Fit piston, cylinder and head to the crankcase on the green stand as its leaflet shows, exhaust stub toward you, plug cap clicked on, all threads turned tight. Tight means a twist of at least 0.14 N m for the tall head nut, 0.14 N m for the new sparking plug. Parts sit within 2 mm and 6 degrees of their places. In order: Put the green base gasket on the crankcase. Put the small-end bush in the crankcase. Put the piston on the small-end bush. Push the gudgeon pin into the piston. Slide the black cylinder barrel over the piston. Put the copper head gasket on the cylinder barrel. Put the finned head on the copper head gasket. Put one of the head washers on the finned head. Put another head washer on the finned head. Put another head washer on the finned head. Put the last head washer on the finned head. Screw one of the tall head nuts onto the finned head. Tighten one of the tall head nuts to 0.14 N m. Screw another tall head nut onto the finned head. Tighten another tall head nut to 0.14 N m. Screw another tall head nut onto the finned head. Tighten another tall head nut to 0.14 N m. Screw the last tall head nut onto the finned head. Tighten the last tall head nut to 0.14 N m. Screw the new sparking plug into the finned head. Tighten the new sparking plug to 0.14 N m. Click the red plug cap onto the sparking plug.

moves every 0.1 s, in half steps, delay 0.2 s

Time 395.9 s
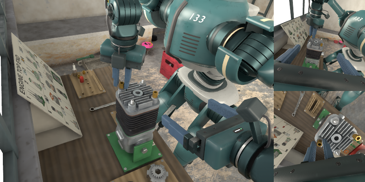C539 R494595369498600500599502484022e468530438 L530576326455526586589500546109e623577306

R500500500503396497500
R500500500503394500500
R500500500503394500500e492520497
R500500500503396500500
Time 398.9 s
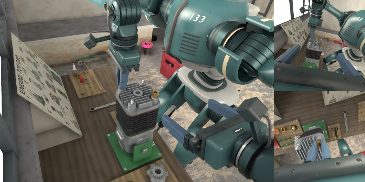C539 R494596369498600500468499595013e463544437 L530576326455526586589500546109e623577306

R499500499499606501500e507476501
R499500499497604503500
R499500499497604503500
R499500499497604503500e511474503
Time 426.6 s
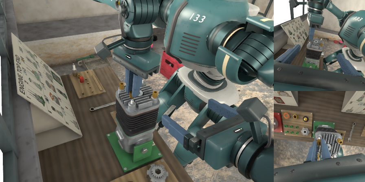C539 R502589353499600497428501569013e473541424 L530576326455526586589500546109e623576306

R501524501e497506500
R500520500e497504503
R500512500e499502501
hold
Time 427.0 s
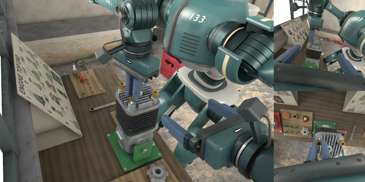C539 R502593353499600497428502569013e472543424 L530576326455526586589500546109e623576306

hold
R500504500501542499500
R500504500500586497500
R500504500500600497500e503484506
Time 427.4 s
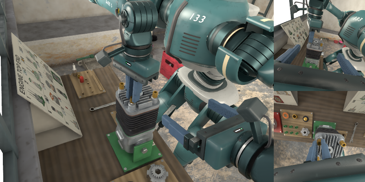C539 R502594353499600496428502569013e472543424 L530576326455526586589500546109e623577306

R500504500500602497500
R500504500500602497500
R500504500500600497500e506482503
R500504500500600497500
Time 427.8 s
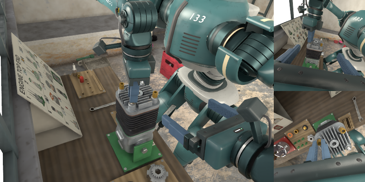C539 R502594353499600497490503599013e473540424 L530576326455526586589500546109e623577306

R500504500500602497500
R500504500500602497500e508480503
R501504501500602497500
R501504501501600499500e511478503
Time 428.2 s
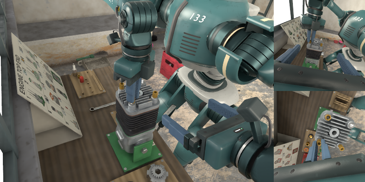C539 R502594353500600497562503579013e474537425 L530576326455526586589500546109e623576306

R501504501501602499500
R501504501500602497500e513478501
R501504501500600497500
R501504501500602497500e516478501
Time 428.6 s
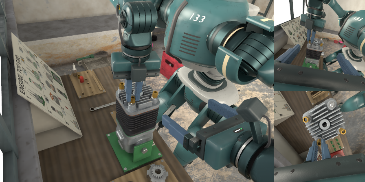C539 R502594353499600497599501512013e477532425 L530576326455526586589500546109e623576306

R501504501500600497500
R501504501500600497500e518476501
R501504501500602497500
R501504501500602497500
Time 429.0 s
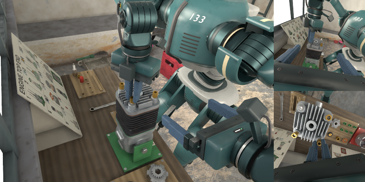C539 R502594353499600497580499440013e480527425 L530576326455526586589500546109e623577306

R501504501500602497500e524474499
R501504501500600497500e518480499
R501504501500600497500e510492499
R501504501500600497500e501502499
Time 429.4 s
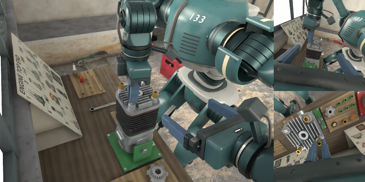C539 R502594353499600497515497401013e485521426 L530576326455526586589500546109e623576306

R503504500500594497500
R503504500501560499500
R503504500500520500500
hold
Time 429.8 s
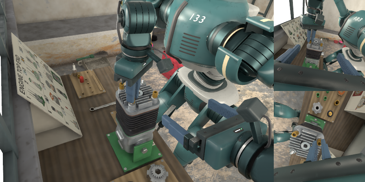C539 R502594353500600497444497417013e486520426 L530576326455526586589500546109e623577306

R501504501500500500500
hold
R503504500500500500510
R503504500500500500509
R500502500
